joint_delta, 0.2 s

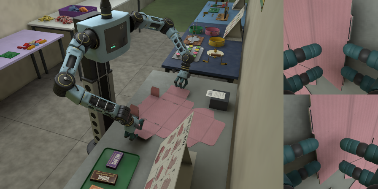R joints 49 63 -83 92 99 -50 -75, 423 -241 30, 0 46 -89, -1 89 46, 25, tips 19 -22 110, 19 19 109, -19 19 109, -19 -22 110. L joints 48 67 -82 91 103 -50 -80, 415 277 30, 0 -46 -89, -1 89 -46, 25, tips 19 23 110, 19 -19 109, -19 -19 109, -19 22 110. Torso joints 766. Base. Camera 1005 -967 919, -49 66 -57, 81 58 -3

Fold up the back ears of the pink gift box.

R515501505541490491545492t500509497i500500500m500500500r500509497 L514506506546490495544491t500491497i500500500m500500500r500491497 B500500500
